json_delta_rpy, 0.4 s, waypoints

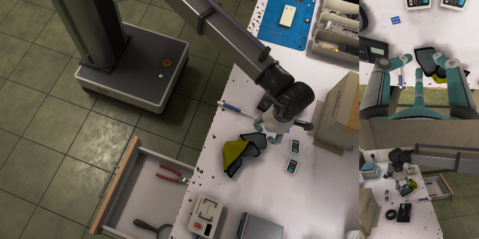R 794 -420 331, 0 0 -100, -45 -89 0, 33, tips 0 -25 146, 21 12 147, -21 12 147. Camera 637 -836 1242, -14 35 -93, 93 36 0

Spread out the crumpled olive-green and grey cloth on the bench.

{"arm": {"position": {"x": 0.0, "y": 0.0, "z": -11.2}, "thumb": {"thumb_x": 0.0, "thumb_y": 0.1, "thumb_z": 0.0}, "index": {"index_x": -0.3, "index_y": 0.1, "index_z": -0.5}, "middle": {"middle_x": 0.2, "middle_y": 0.1, "middle_z": -0.4}}}
